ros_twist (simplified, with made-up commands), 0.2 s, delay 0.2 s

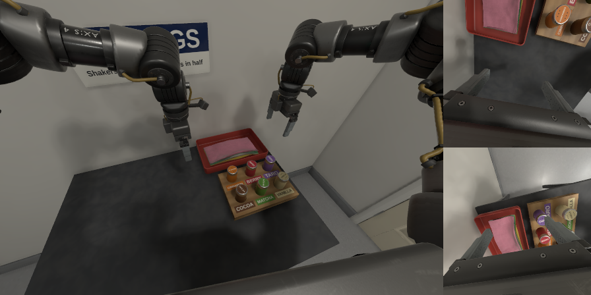R 576 -309 204, 2 0 -100, -98 -18 -2, 110. L 511 59 204, 2 0 -100, -98 -18 -2, 110. Base. Head -9 46. Camera 129 -12 569, 69 -10 -72, -15 -99 0

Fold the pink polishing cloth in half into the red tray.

right_twist: {linear: {x: -0.003, y: -0.006, z: 0.006}, angular: {x: -0.01, y: 0.01, z: 0.00}}
right_gripper: {position: 0.110}
left_twist: {linear: {x: -0.008, y: 0.013, z: 0.009}, angular: {x: 0.00, y: 0.00, z: 0.00}}
left_gripper: {position: 0.110}
cmd_vel: {linear: {x: 0.000, y: 0.000}, angular: {z: 0.00}}
head: {pan: 0.00, tilt: 0.00}
